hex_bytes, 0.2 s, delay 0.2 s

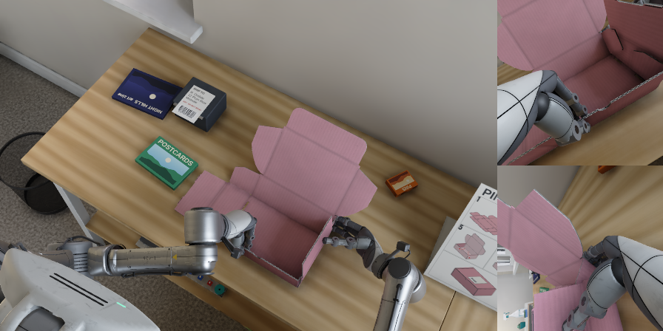R 244 1243 533, -94 -4 34, 25 63 74, 104, tips 9 -10 133, 25 113 135, 6 112 135, -11 113 132. L 27 1271 491, 10 97 -21, -59 -11 -80, 0, tips 16 -35 133, 24 -48 134, 6 -49 131, -11 -48 129. Base. Camera 1323, 2 87 50, 100 -3 0

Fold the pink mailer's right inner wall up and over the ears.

7B67C88626BC7B4770000800800800800800800800800800800800800800800800800800800FFF800800800800800800800800800800800800800800800
